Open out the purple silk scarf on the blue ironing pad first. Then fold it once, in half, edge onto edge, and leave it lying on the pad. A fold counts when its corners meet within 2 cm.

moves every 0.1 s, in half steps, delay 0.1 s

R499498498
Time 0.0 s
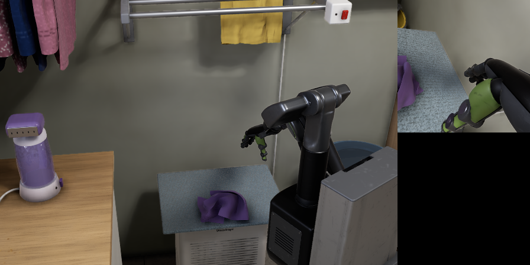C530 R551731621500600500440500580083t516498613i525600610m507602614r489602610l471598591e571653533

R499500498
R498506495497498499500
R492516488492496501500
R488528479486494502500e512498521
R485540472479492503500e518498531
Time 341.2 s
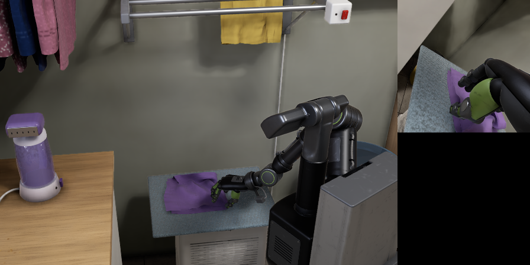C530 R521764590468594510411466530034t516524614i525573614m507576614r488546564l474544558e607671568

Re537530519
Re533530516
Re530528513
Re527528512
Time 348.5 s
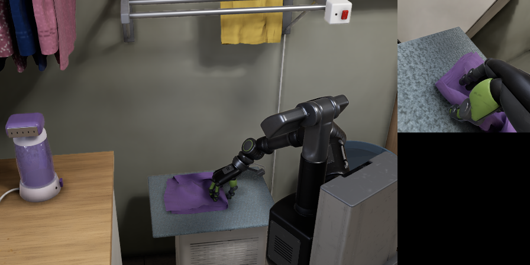C530 R523776613493600498404493474041t516521614i525578614m507580615r488546564l474544558e603695584

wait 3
R501498497t500507500i500494500m500494500
R504498498500502500500t500512500i500489500m500488500
R504500500t500513500i500488499m500487500
R504500500t500512500i500490499m500488500
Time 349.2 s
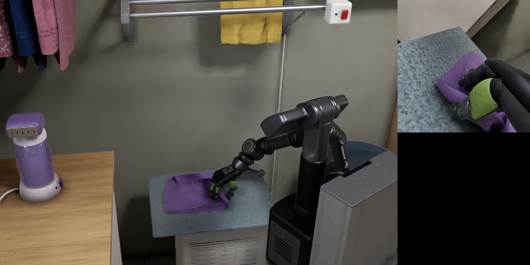C530 R523776613493600498404493474030t516526614i525572614m507574615r488546564l474544558e603695584

R504500498499502498500t501510497i500497500m500495498r500500499l500500499
R504498498t503525489i499489497m499488495r500500498l500500498
R504498498t506535480i498482494m498482492
R504500498502502499500t504527485m499485494r500500498l501500498
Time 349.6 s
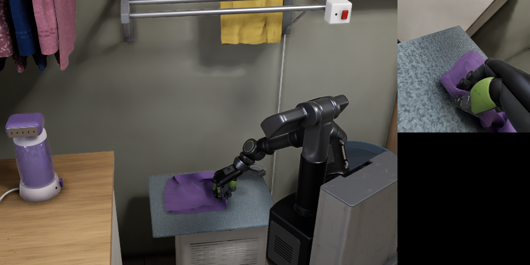C530 R524777613494600498403494476002t517543611i525561612m507562613r488546563l474544557e604695584

R504500498t504524486i498488495m501487494r500500498l501500498
R504500500t504521489i498489496m502488495r500500498
R504498500t502516493i499492498m499490496r500500498l500500498
R504498498499502498500t502512495i499494498m499492497r500500498l500500498
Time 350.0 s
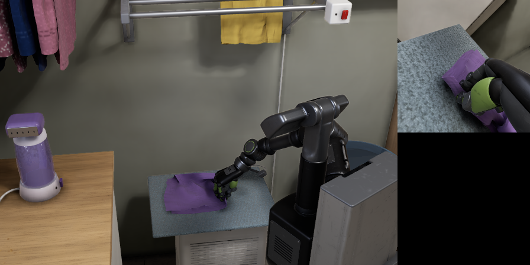C530 R525777613494600499403494477000t517544611i525559612m507561614r488546560l475544555e605694584

R504498498t502509497i499495499m500493497r500500498
Rt501507498i499496499m500494498r500500498l500500498
R502500499t501505499i500497499m500495498r500500498
Rt501503500i500499500m500497499
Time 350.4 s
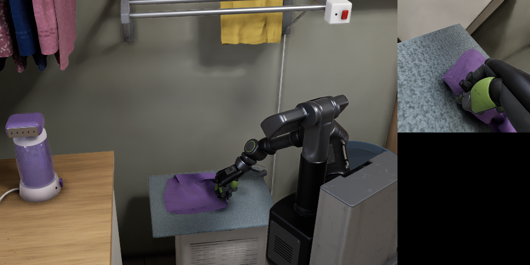C530 R525777613495600498403495477000t516543611i525559612m506561614r488546558l475544553e605694584

Rt500502500r499501499l500501500
Rt500502500m500498500r499501501
Rt500501500r500500502l500500502
Rt501500500r500500503
Ri501500500l500499503
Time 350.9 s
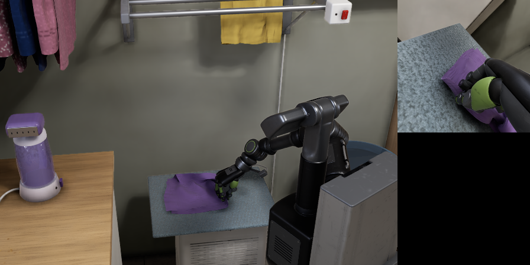C530 R526777613495600498403495477001t516542613i525559612m506560614r488547558l475545553e605694584

Rm500499500r500500502
Rr500500502l500500502
hold
Rt499500501l500500501
R502498499502502499500r500500501
R508496499502504499500
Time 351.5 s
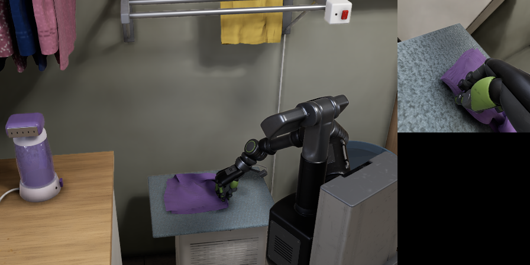C530 R526777613495600498403495477001t517541613i526559612m506559614r488547561l474544556e605694584

R514496496500506500500t500501500l500500501
R516498497501506502500t500502499i500499500m500498500
R514498498501506502500
R514498498500506500500
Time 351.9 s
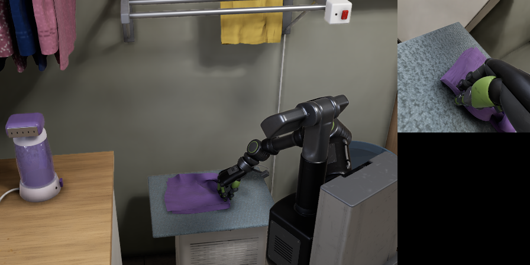C530 R528777613495600499402495481001t516541614i526559612m506559615r488547562l474544557e607693583

R512496497502506499500
hold
hold
hold
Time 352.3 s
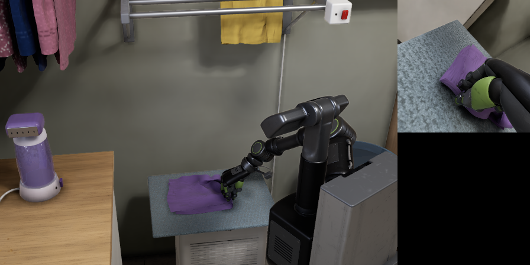C530 R530777613495600500401495484001t516541613i526558612m506558615r488547562l474544557e610692582

hold
R500496500
R500494500t500499501i500503501m501503500r500500501
R500492500t500490501i500511502m501511500
R499492498t500483500i500518502m500517500l500500501
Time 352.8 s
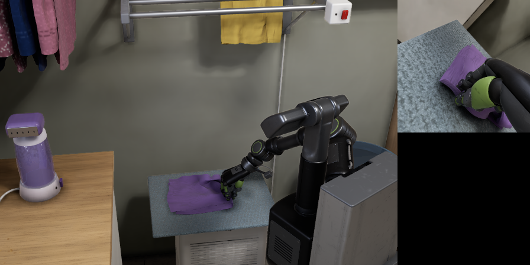C530 R530776613495600500401495484003t516540614i526560612m507560615r488547562l474544557e610692582

R499490498t500483499i500516501m500516499r500500501
R501484497t500488499
R500468496m500505500
R498454495500502500500t500498499
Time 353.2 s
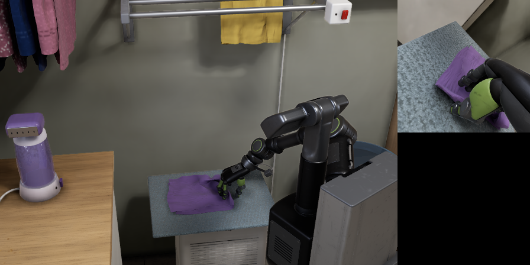C530 R530774613495600500401495484035t516523614i526574614m507577614r488547563l474544558e610691582

R496458491500510504500t500499500i500504500
R494472487501518508500
R495486485503526512500
R495490485503528512500
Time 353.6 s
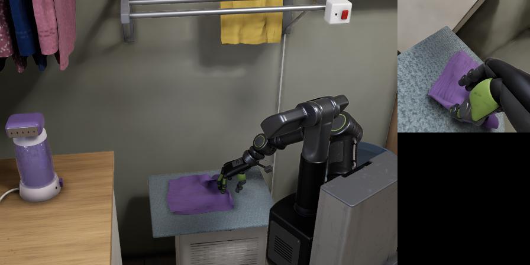C530 R529767612491600501401491493039t516522613i526575614m507578614r488547564l474544558e613686579

R495492485502530514500
R493494485504530514500
R493494484504530514500
R492496482504530514500
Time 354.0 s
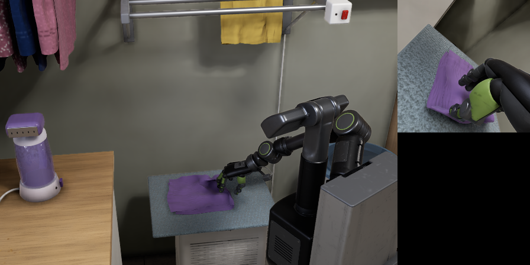C530 R528765609482598506403481514039t516522614i526576614m507578614r488547564l474544558e618684576

R494496481502530514500
R494496481504530514500
R493496484504530514500
R493498484503530512500
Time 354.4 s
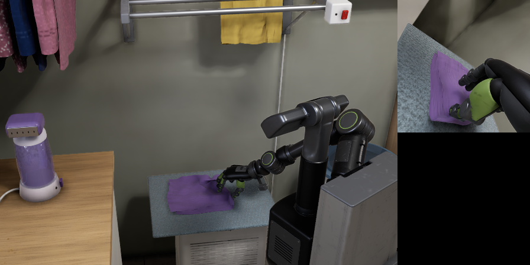C530 R527764606474596513410471533039t516522614i526576614m507578614r488547564l474544558e620682573

R495498485503530512500
R496500486504530514500
R497502488504528514500
R498504490502528510500
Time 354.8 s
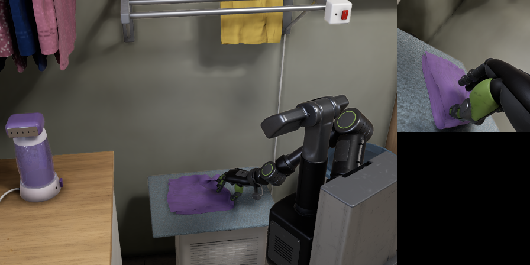C530 R526764603469593521422463551039t516522614i526576614m507578614r488547564l474544558e619681573

R499504492502526505500
R499504492501526502500e474500510
R499504494503524501500e471500509
R499506494502524499500
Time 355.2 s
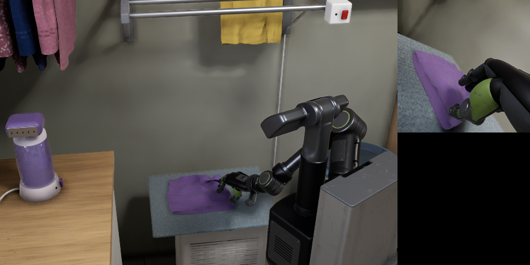C530 R526765602470591527433459562039t516522614i526576614m507578614r488547564l474544558e615681575

R500508496500524500500
R500506496500526500500
R501506497503526501500
R501508497503524501500
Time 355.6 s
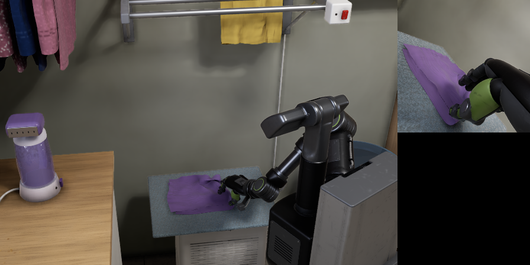C530 R526767601475591532445459573039t516522614i526576614m507578614r488547564l474544558e607681577

R501510497503524501500
R501508497500524500500
R502508499500524500500
R502510499500526500500
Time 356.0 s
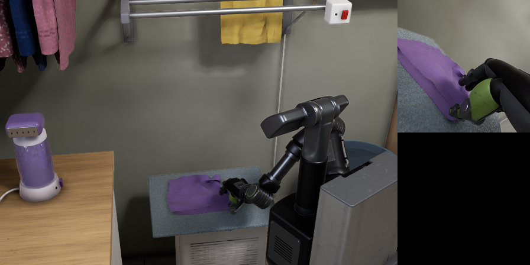C530 R527769601481591538459458581039t516522614i526576614m507578614r488547564l474544558e599682578

R502510499502526499500
R501510497502524499500
R502508499503524501500
R502508499503524501500
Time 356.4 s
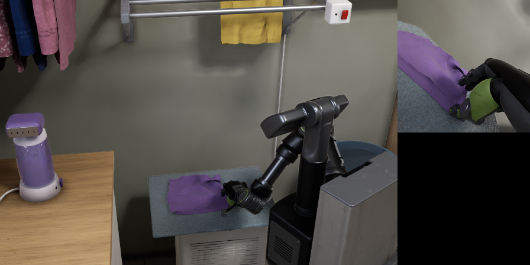C530 R527771601488590541476457587039t516522614i526576614m507578614r488547564l474544558e592685579

R502508499500522500500e476520506
R502506499500516500500
R502502499500510500500
hold
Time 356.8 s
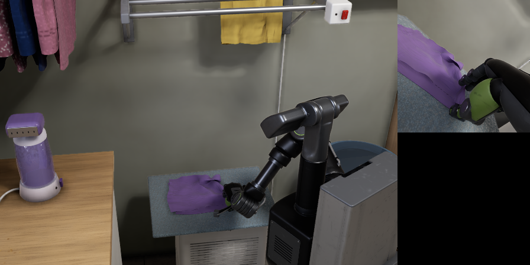C530 R528773602494590543488457589039t516522614i526576614m507578614r488547564l474544558e587688580

hold
hold
R499490503500492500500
R497480508500482500500
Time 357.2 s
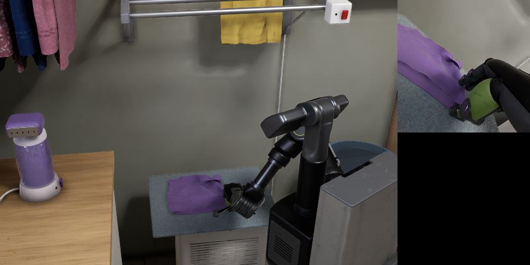C530 R528773601494590543489457590039t516522614i526576614m507578614r488547564l474544558e586689580

R497470517497472499500
R496466521497466497500
R494468527497464497500
R493474529497462497500
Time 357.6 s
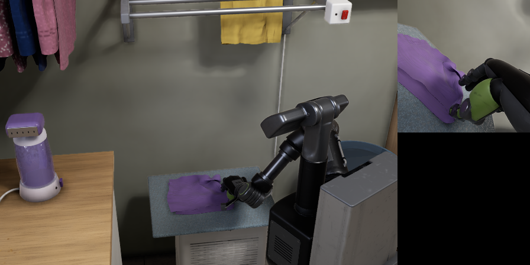C530 R527767605487591539470458586039t516522614i526576614m507578614r488547564l474544558e595684579

R491482535494462496500
R490488537494462496500
R489492540494462496500
R489492540496462495500e538508496
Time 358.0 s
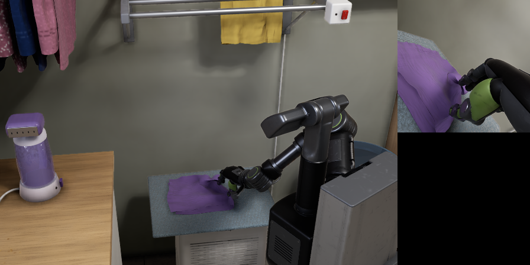C530 R525764612480593531447463576039t516522614i526576614m507578614r488547564l474544558e608682577

R490492542496462495500
R490494542493462494500
R490494542493462494500
R489494540494464496500
